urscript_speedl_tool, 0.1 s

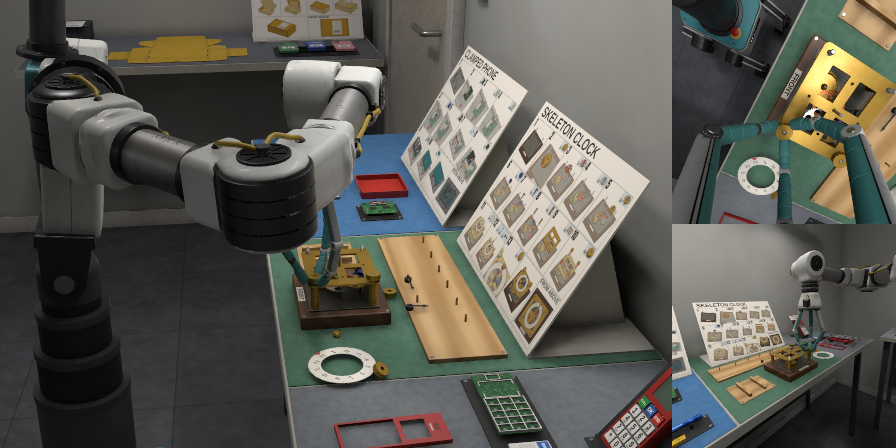R -36 603 1247, 0 100 0, 99 0 11, 17, tips 0 -14 199, 14 6 199, -12 8 200. Camera 683, 0 38 92, 100 1 0

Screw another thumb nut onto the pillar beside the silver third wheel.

speedl(in_tool([0.000, 0.000, 0.000, 0.00, 0.00, 2.14]), a=5)
rq_move(252)
set_thumb([0.000, 0.000, 0.000])
set_index([0.000, 0.000, 0.000])
set_middle([0.000, 0.000, 0.000])
